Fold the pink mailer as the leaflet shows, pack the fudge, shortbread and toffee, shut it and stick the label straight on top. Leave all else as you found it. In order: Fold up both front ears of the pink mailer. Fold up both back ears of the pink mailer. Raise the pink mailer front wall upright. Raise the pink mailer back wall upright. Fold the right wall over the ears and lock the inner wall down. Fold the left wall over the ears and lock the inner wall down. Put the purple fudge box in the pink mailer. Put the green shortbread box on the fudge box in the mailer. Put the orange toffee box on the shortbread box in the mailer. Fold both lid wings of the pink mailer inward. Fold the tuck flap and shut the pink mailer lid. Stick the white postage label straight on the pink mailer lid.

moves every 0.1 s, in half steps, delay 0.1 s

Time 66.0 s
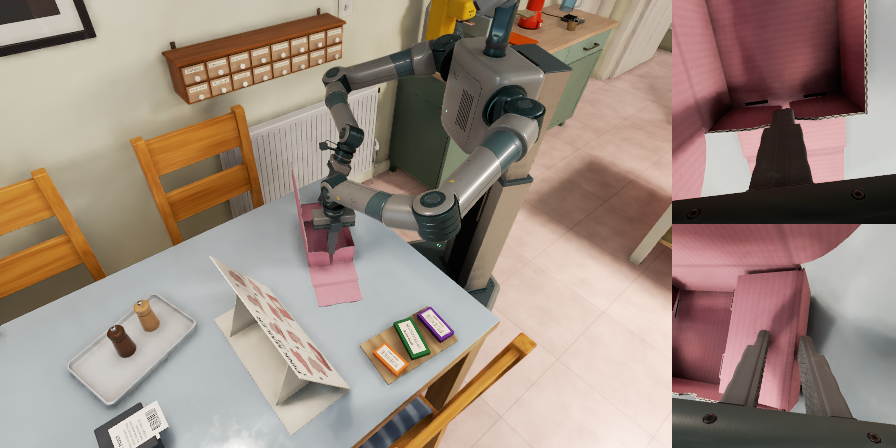C545 R493757540460587470483525595031e507689641 L501761484496600499598504518000e562667429

R504526498543500507511
R504532498541500507500
R502534497538500507503
R503536500536500506500
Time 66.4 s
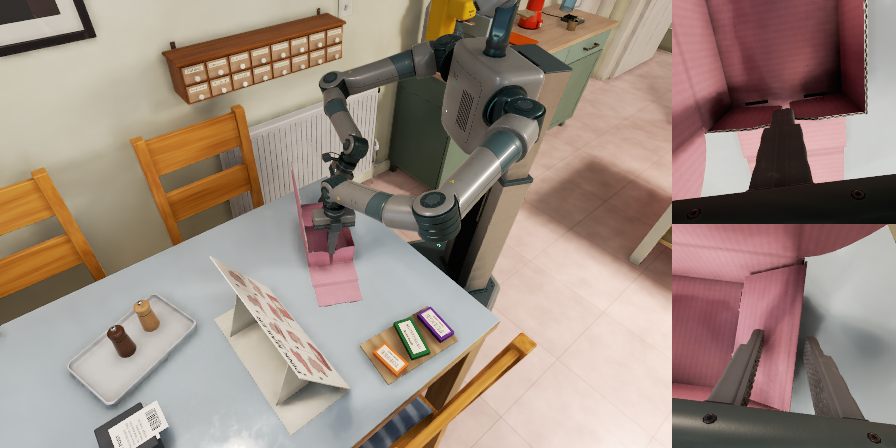C545 R493762539457590491482501598046e506687625 L501761484496600499598504518000e562667429

R501534506536500506492
R499526514536500506500
R495518522533500506480
R496514525525500504500
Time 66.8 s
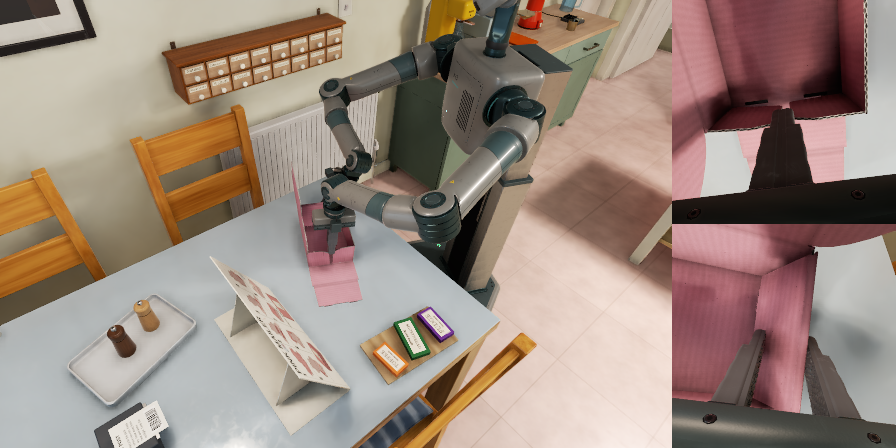C545 R493767540453588510482479596034e506687613 L501760484496600499598504518000e562667429

R494514523514500501490
R494516526510502500490
R494518523506502499490
R495518519497502498500
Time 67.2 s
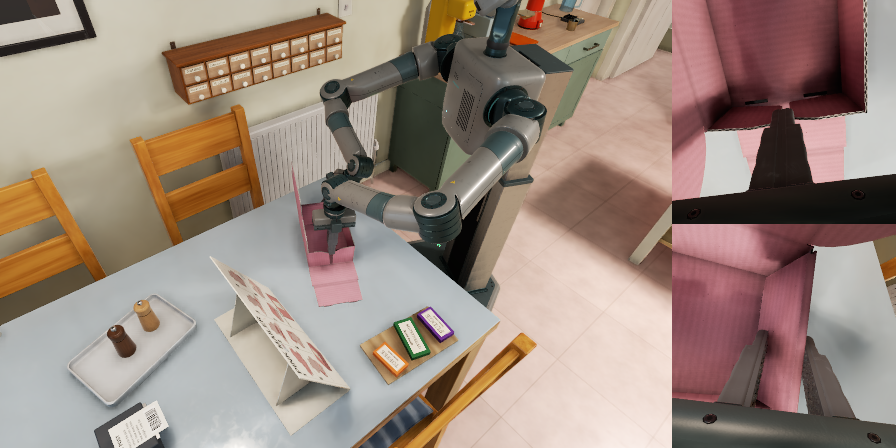C545 R493767541452587513482476595034e506687612 L502760484496600499598505518000e563667429

R495518516487502497500
R496518512478502495500e502520558
R496514512477502494490e504522562
R496512512484502495490e505518545
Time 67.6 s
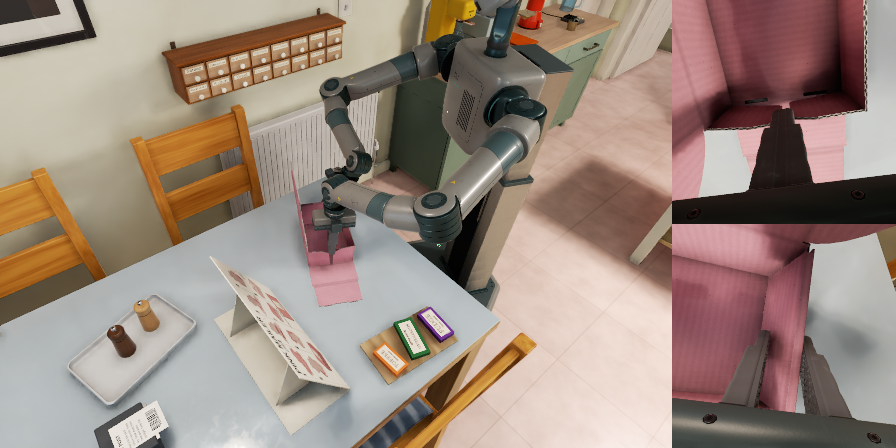C545 R493767541454589503481487597029e506689621 L502760484496600499598504518000e562667429

R496510512494502498490e503508522
R497510510502502501490
R497510510504502501490
R497510513506502502490
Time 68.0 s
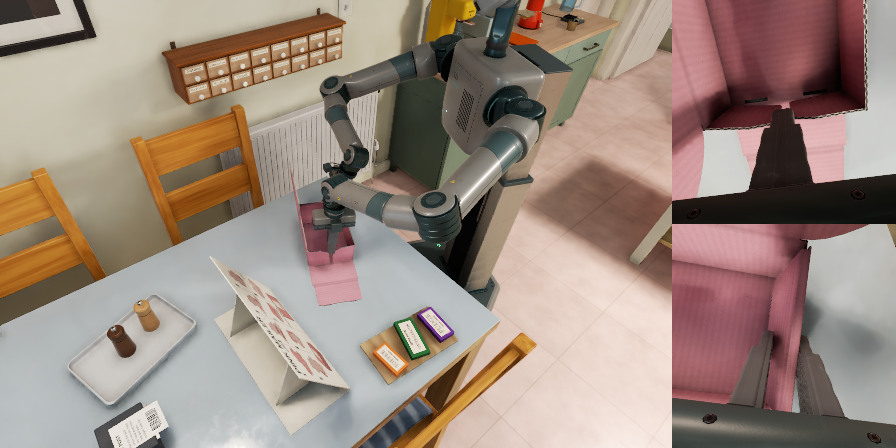C545 R493767541456590497481495598022e506690625 L501760484496600499598504518000e562667429

R497510513506502502490
R497510513507502501490
hold
hold
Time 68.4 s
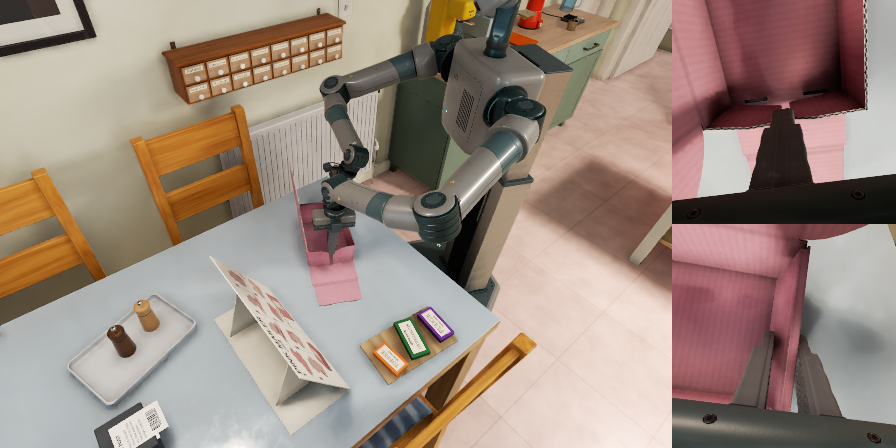C545 R493767541456590496481495598020e506690626 L501760484496600499598504518000e562667429

hold
R499506507509500502510
R499502504512500502512
R498506499513500503500
R500508497513500503506
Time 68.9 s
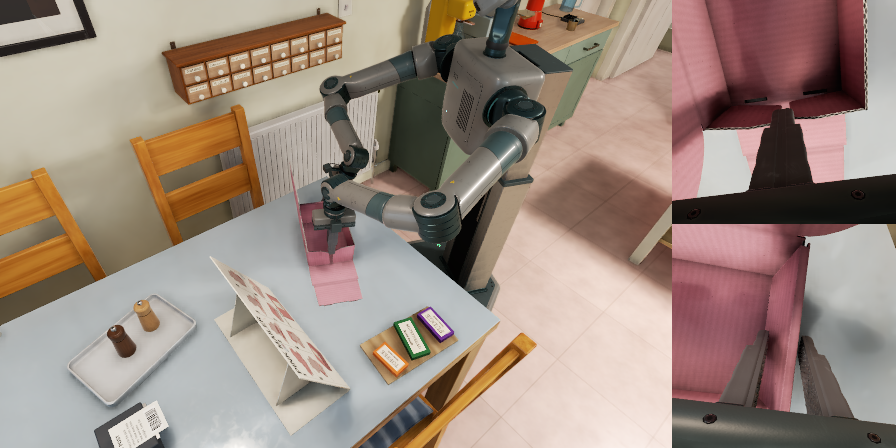C545 R493768542456590499481492598033e506689623 L501761484496600499598504518000e562667429

R501518498513500503500
R502520501513500503500
R502514501
R500508503504500501492
